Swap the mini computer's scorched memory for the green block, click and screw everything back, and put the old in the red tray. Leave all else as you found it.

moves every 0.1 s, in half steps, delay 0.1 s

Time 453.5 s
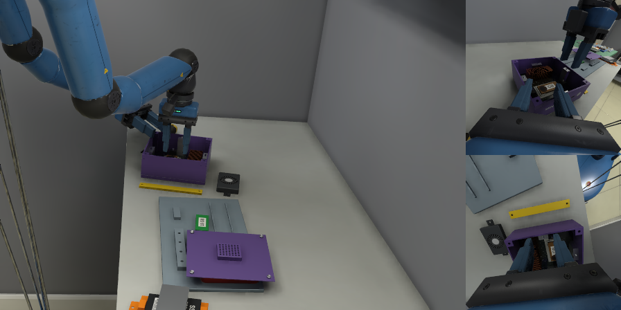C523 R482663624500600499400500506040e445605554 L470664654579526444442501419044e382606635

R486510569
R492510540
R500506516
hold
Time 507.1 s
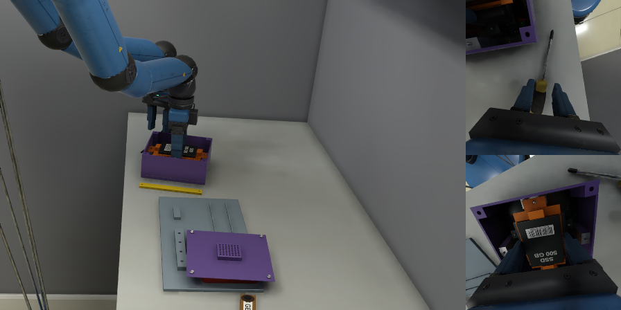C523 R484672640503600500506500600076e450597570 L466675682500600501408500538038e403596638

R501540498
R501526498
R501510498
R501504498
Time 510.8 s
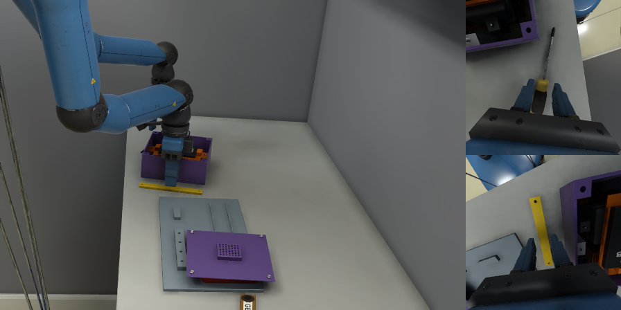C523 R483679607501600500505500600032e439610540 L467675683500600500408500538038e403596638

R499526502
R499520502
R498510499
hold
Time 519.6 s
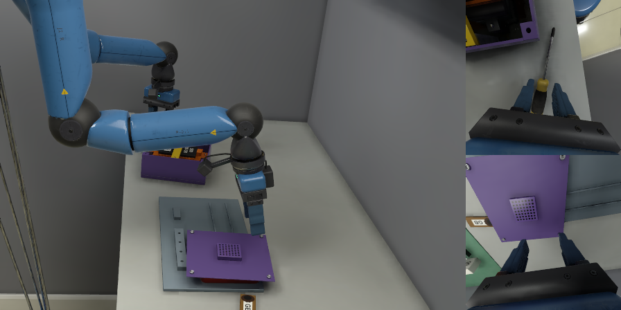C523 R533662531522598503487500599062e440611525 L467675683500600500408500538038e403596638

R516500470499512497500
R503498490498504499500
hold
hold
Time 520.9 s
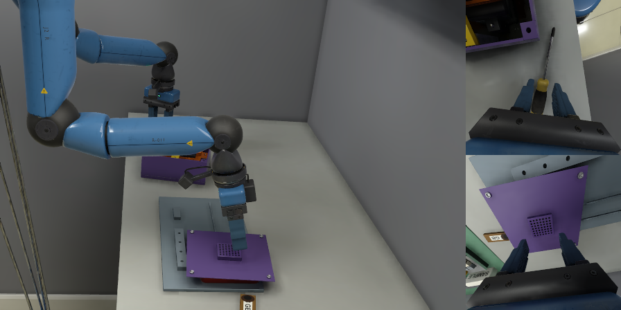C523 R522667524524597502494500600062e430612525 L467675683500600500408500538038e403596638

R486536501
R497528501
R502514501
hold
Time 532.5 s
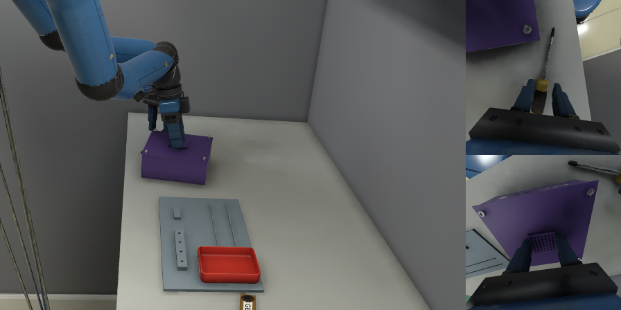C523 R484665640525597499505500600050e443601565 L467675683500600500408500538038e403597638

R500500500500500500513 L502532501
L502534501
L500530500
hold
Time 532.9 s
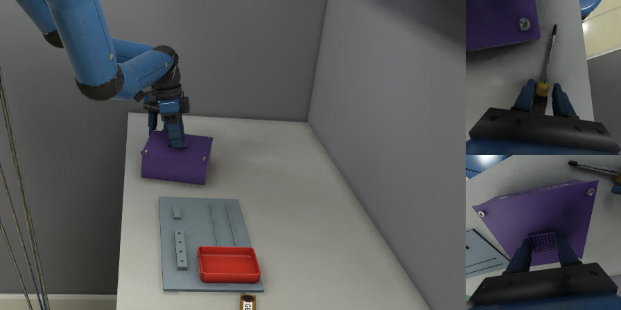C523 R484665640525597499505500600050e443601565 L467681683500600500408500538038e405595639

L500504500
hold
L498500499500500500462
hold
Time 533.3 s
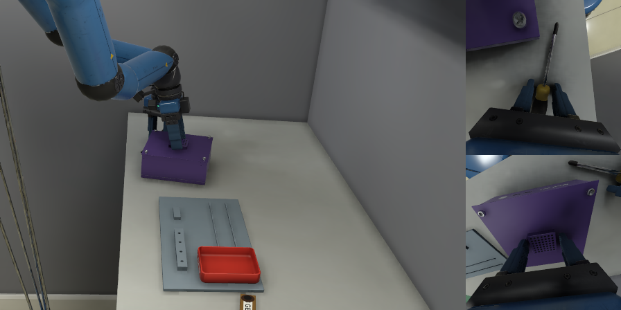C523 R484666640525597499505500600063e443601565 L467683683500600501407500538038e406594640

hold
hold
hold
hold
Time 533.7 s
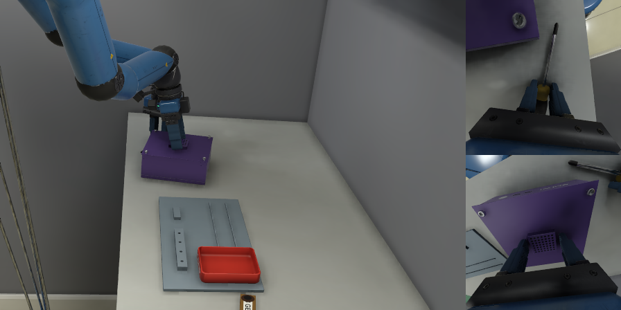C523 R484665640525597499505500600063e443601565 L467683683500600501407500538026e406594640

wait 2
R506488494499484509486 L500474500498514496500
R514476488499466518500 L503446499493530491500
R523462481499448525500 L505422496491544488500
R529452475503432530500 L503404495491556483500
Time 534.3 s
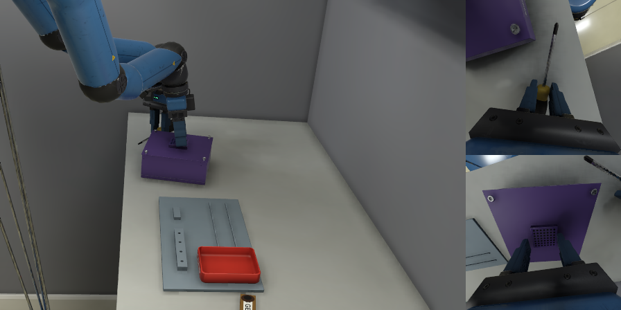C523 R486662638516599502487500599049e445602564 L467675683504600497415505552026e403597639

R533444476511420532500 L503394495492562481500
R535442477520416529500 L507394492494564480500
R537442478529414522500 L514396485493566477500
R537442478535416516500 L523402474494566475500
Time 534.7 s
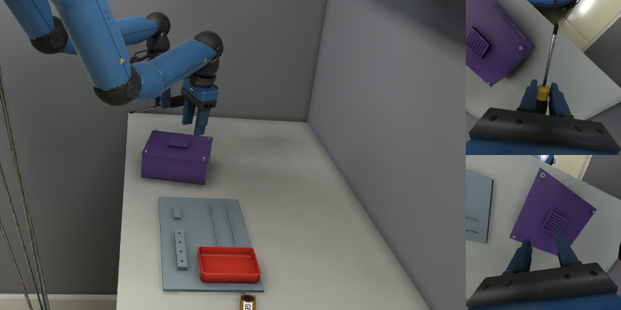C523 R493650633489598515435482574049e453601560 L468653681516598488449519584026e397600638

R536442479543418510500 L539424451497566475500
R533444480549420504500 L555450428499566471500
R534446478551422496500 L562474416500566469500
R536444479556426489500 L564490413502566469500
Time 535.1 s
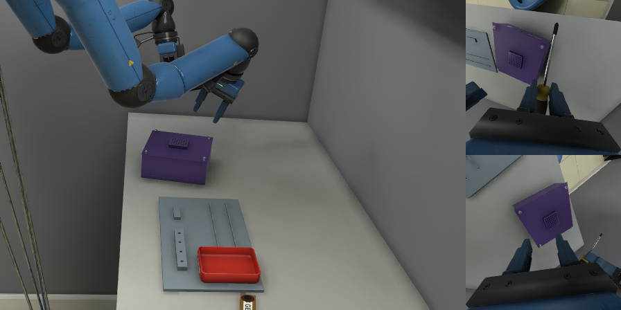C523 R501637628468589533408463513049e461600556 L478638669526593475501526597026e399599637

R535444481560430485500 L565496411503566467500
R532446482561434481500 L565498411503566464500
R529452483559440475500 L563496414504562463500
R527456486556448473500 L557496420506558464500
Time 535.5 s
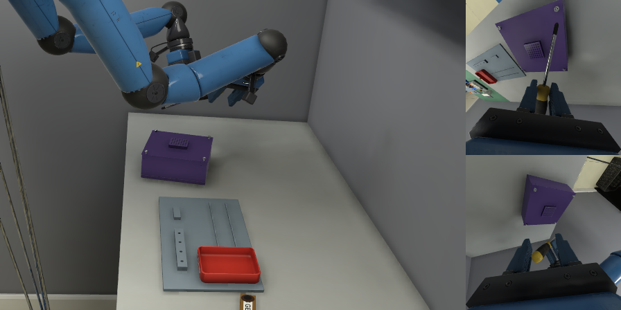C523 R509625624457574551414483452049e468598551 L492638649533586462553516583026e403598633

R521466489543462479500 L544498438506546471500
R514476492530476485500 L530498458503532479500
R507488497516488493500 L515498479502516489500
L503498495
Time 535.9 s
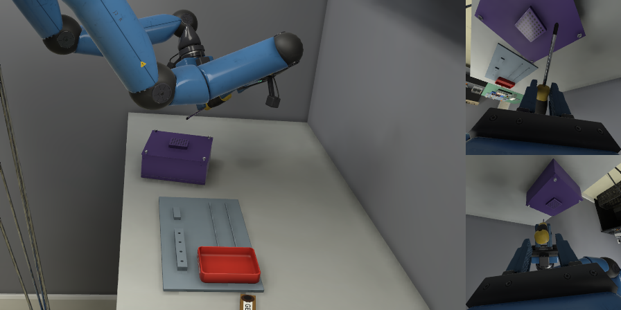C523 R513619622452564560429512431049e472597549 L501637637537581454578500563026e407597630

hold
hold
hold
hold
B499497496
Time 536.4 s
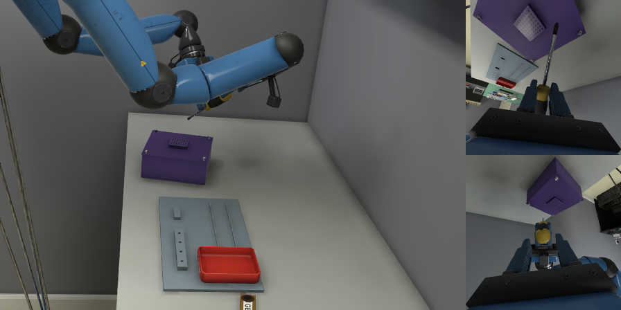C523 R513618622452564560429512430049e473597549 L501637637537581454578500562026e408597630

B495488484
R500498496501500498500 B491477470
R503498488 B488470461
B487471462
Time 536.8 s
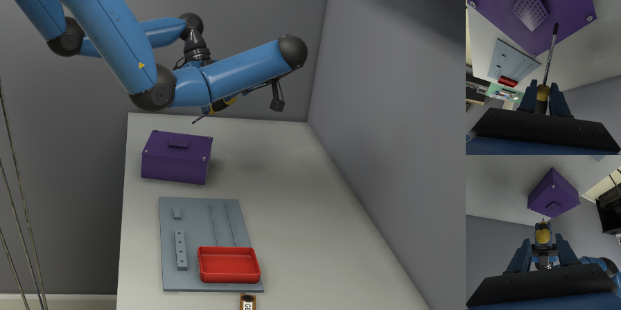C523 R517619613455565562426512433049e474597539 L506637628535580452581500559026e413597624

B490477470
B495489485
hold
hold
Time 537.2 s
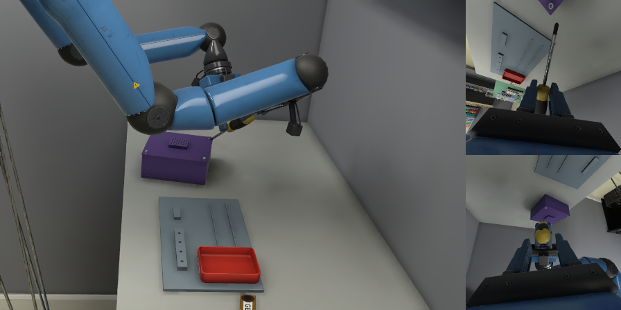C523 R526618584461563567420514441049e475597520 L516637601530582451586500551026e422597610

L495502522496500498500
L501500503
hold
hold
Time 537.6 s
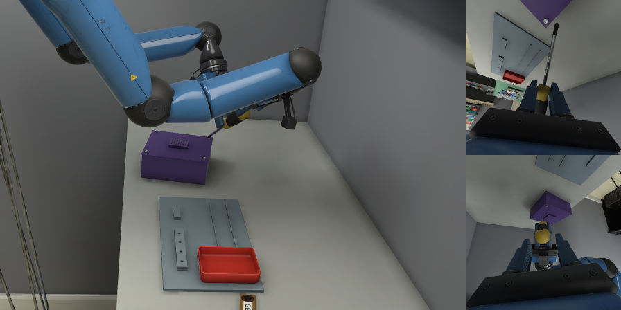C523 R524619592461565565421513440049e474597522 L514637608531580449586500552026e421597611

hold
hold
hold
R489518526 B500500500
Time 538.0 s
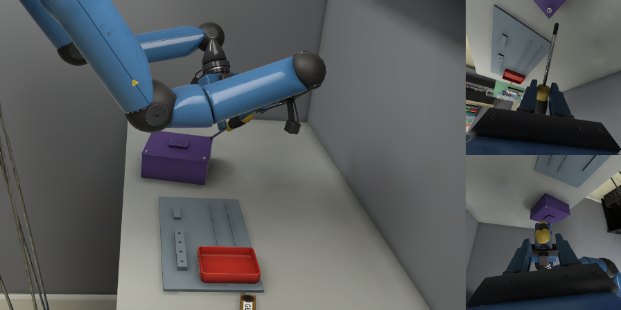C523 R525618587461564566421513441049e475597521 L515637603530581450586500551026e421597610

R480536537
R474544539501500503500
R474544541502500501500
R475540542
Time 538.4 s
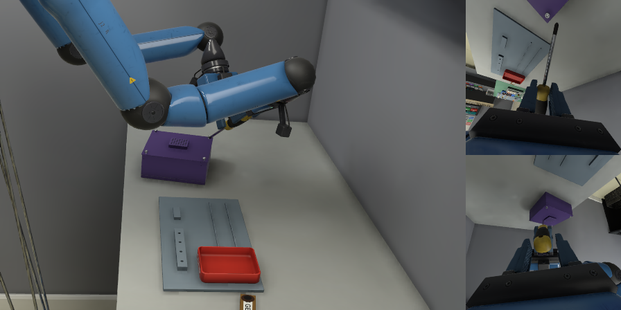C523 R521625595460564566421512440049e472598523 L515637605530581449586500552026e421597611

R478534536
R486520522
R494506508
hold
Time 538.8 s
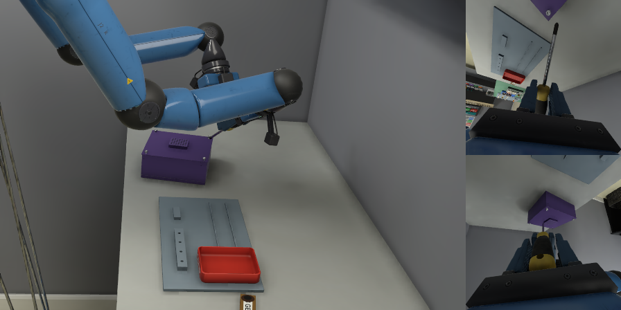C523 R517632602460564566421513440049e470599525 L515637605530581449586500551026e421597610

R499498497500500500460
R499498497500500500460
R501500498500500500460
R500500500500500500460
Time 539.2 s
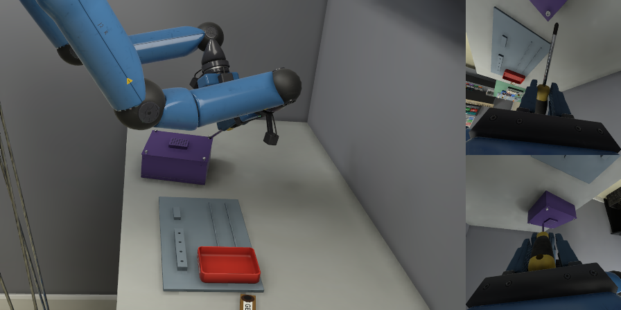C523 R517632602461564566421513440046e469599525 L515637605530581449586500551026e421597611

R499500502500500500466
hold
hold
R499498497
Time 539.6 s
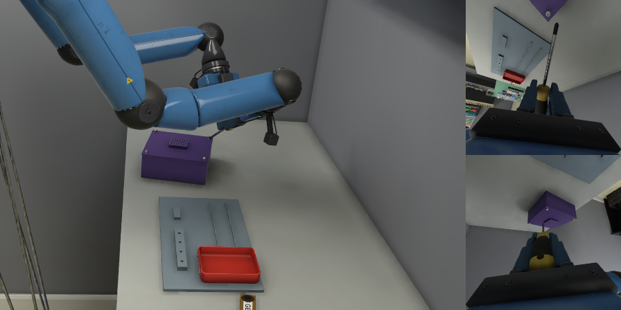C523 R517632602461564566421513440033e470599525 L515637605530581449586500551026e421597611

hold
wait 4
L500500500500500500518
hold
hold
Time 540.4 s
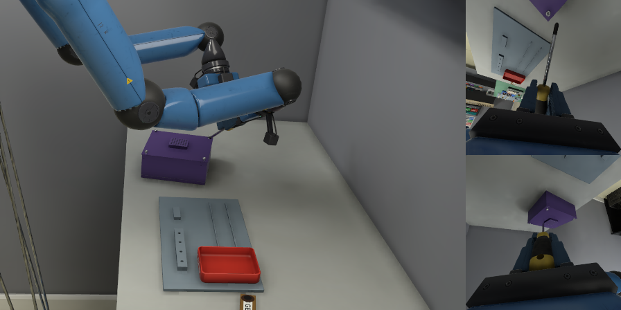C523 R517632602461564566421513440033e469599525 L515637605530581449586500551026e421597611

hold
hold
hold
hold
hold
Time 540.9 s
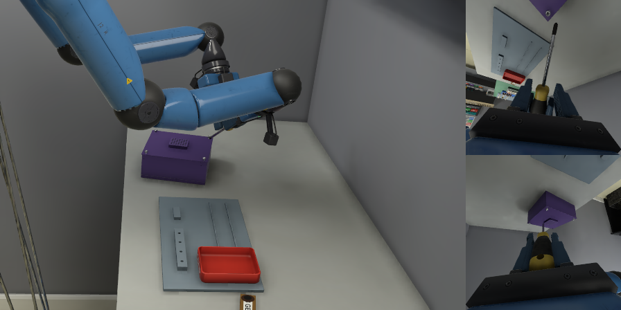C523 R517632602461564566421513440033e469599525 L515637605530581449586500551044e421597611

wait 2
L495488507
L488466519
R492498509500494496500 L478450536
R474498526495482487500 L468446554
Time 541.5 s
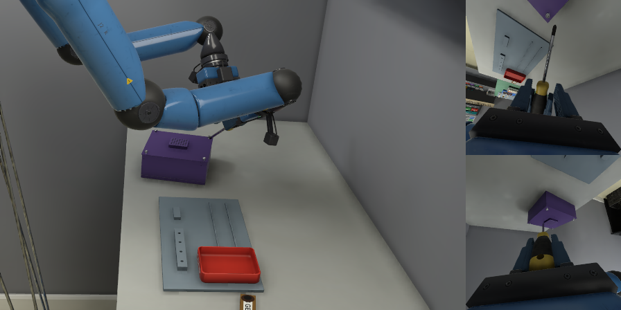C523 R517632602461564566421513440033e469599525 L513632607530581449586500551044e421597611

R455496544493468475500 L457456571501498498500
R441494562491456466500 L448478584
R432492571491448461500 L444494594501498498500
R430492572491444461500 L445500598502498496500
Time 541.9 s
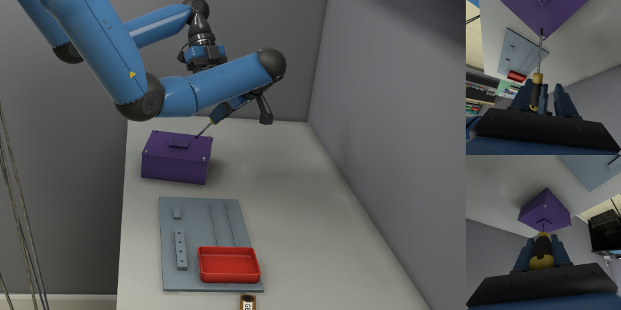C523 R506632613459576551444523420033e468597532 L504625624532581450585498552044e417598617

R432492573491442461500 L444502595502498496500
R432492571492440462500 L444500594502498496500
R433492569494440465500 L444500594
R435490570494440465500 L444500594503498499500
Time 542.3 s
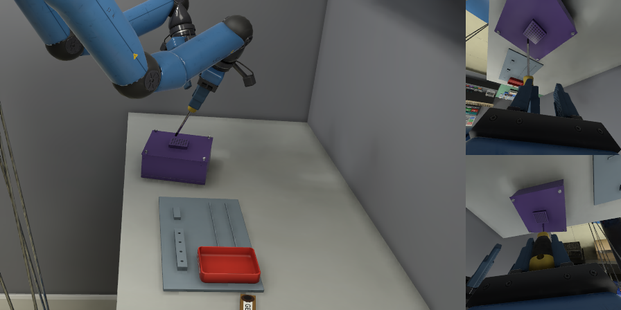C523 R491630629466590528493527404033e464592547 L491625645535580452584495554044e411599624

R436490573494438465500 L444500595503496497500
R435490574494436465500 L445500596
R435490574495436465500 L444500595501498498500
R438488573495438467500 L444500594502498496500
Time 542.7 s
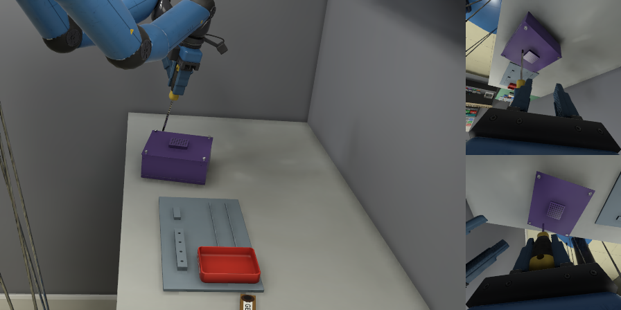C523 R477629645483598510545517412033e457582564 L479625666538580453583493555044e407597633

R447490562495446472500 L452500582503496497500
R461490546496460479500 L463498560
R477494527498474488500 L479498534
R492496509 L493498512
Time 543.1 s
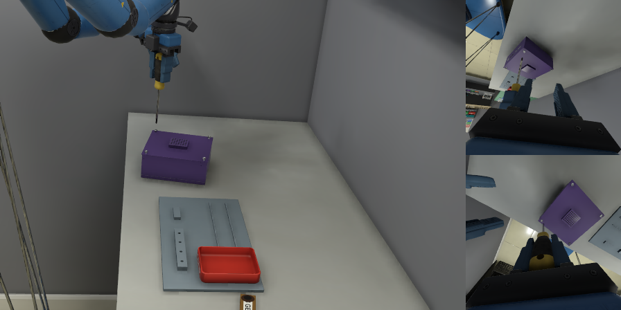C523 R466627658500600502575502434033e448570577 L469625683540580455582491557044e403593642

hold
hold
hold
R500498500 L500500500
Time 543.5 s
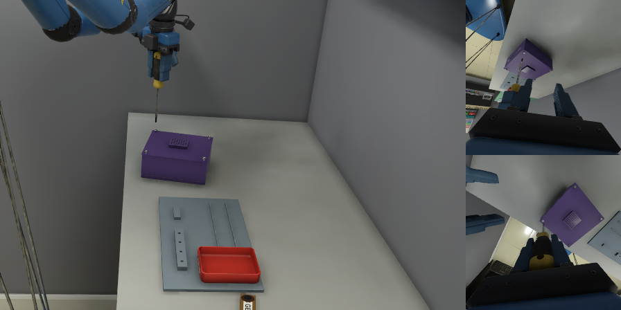C523 R466627658500600503577502436033e447568578 L469625683540580455582491557044e403592643

R499498502501500498500
R498498504
hold
hold
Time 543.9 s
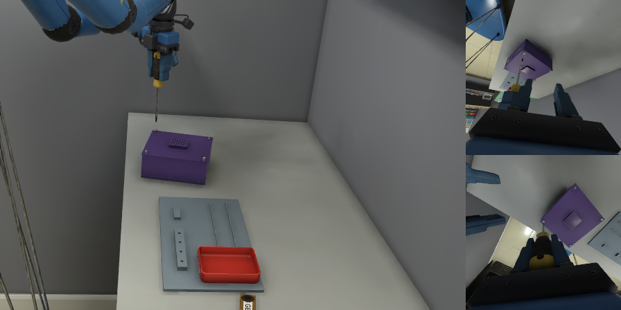C523 R465627659501600503577501436033e446568579 L469625684540580455582491557044e403592643

hold
hold
hold
hold
R500502500500492500500
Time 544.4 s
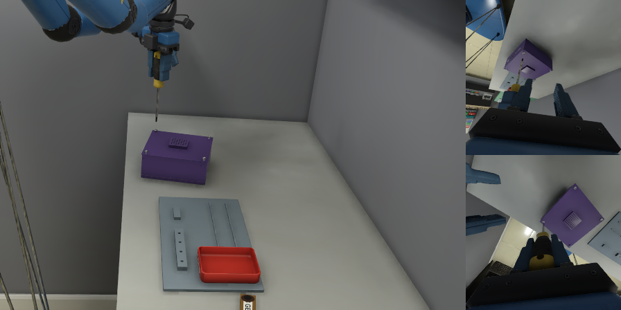C523 R466627658501600503577501436033e446568579 L469625683540580455582491557044e403592643

R501506498500486500500
R501508498500484500500
R500508500500486500500
R500514500500492500500
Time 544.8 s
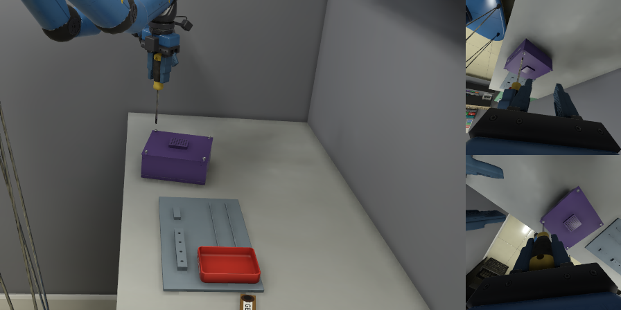C523 R466628658501600503583501444033e447568579 L469625683540580455582491557044e403592643

R500520500
R500522500
R500520500500508500500
R500512500500550500500
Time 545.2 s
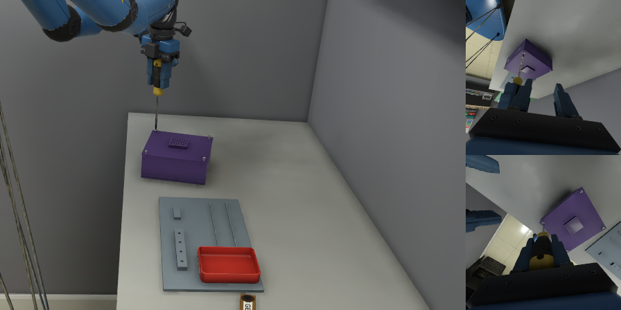C523 R466633658500600503584501445033e447567579 L469625683540580455582491557044e403592643

R501506498501586503500
R501504498501564503500
R499504497499524502500
hold
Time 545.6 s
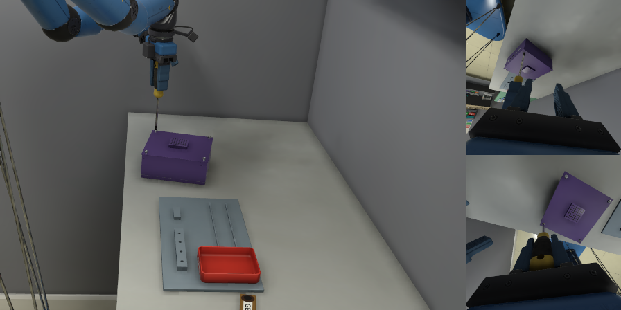C523 R466633659501600503553503415032e447567579 L469625683540580455582491557044e403592643

hold
R499504497499548502500
R500504496501596503500
R500504496501614503500
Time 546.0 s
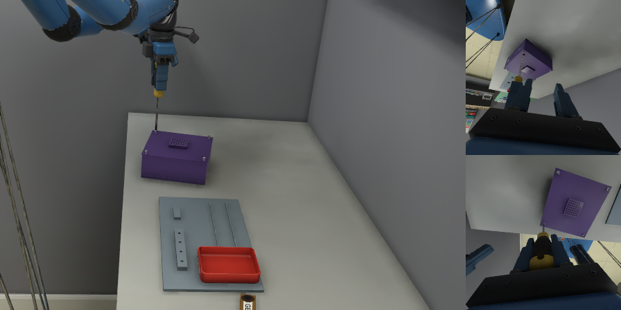C523 R466633659501600503530503405032e447566579 L469625683540580455582491557044e403592643

R499504497500616504500
R499504497500616504500
R499504497500616504500
R497504497500616504500
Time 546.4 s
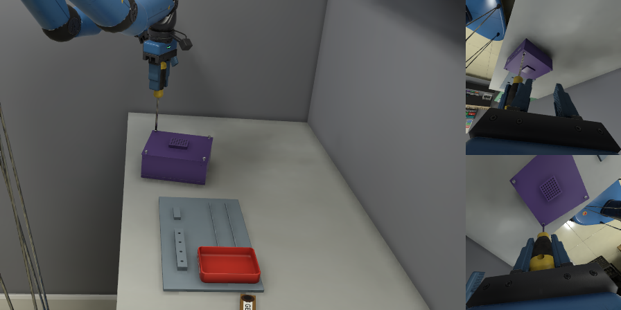C523 R466633658501600503446503416032e447567579 L469625683540580455582491557044e403592643

R497504497500616504500
R497504497500616504500
R498504499500616504500
R498504499500614504500
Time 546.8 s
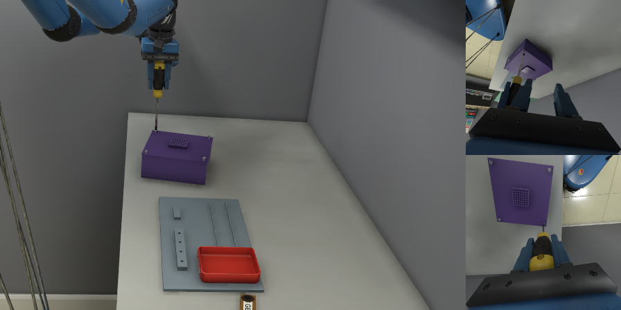C523 R466633658501600503401501487032e447568578 L469625683540580455582491557044e403592643

R498504499500614504500
R498504499500616504500
R498504499500616504500
R498504499501616503500
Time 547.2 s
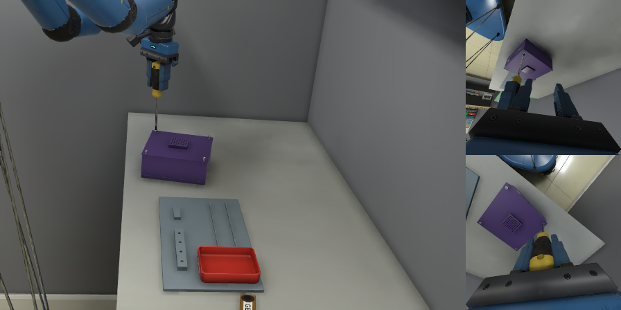C523 R465633658501600503426498567032e447568579 L469625683540580455582491557044e403592643

R498504499501616503500
R500504500500616504500
R500504500500616504500
R501504498500616504500
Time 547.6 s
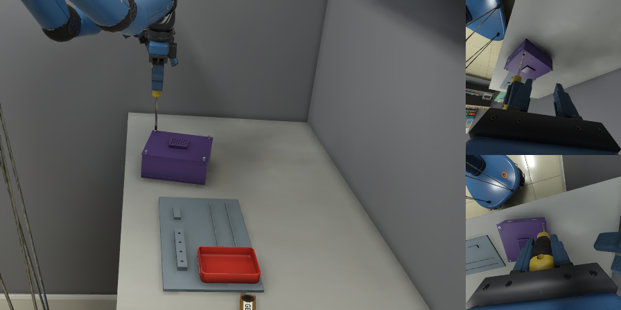C523 R465633659501600503505497600032e446567579 L469625683540580455582491557044e403592643

R501502498501606503500
R501494498499562502500
R499484497498506499500
R499484497499448497500
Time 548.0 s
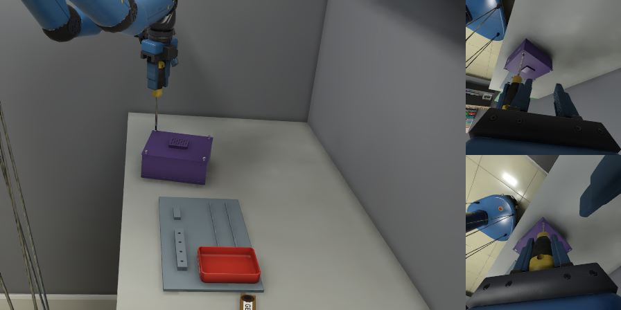C523 R465633659501600503559497581032e446567579 L469625683540580455582491557044e403592643

R499492497499408497500
R499496497499392497500
R499498497499388497500
R499500497499388497500
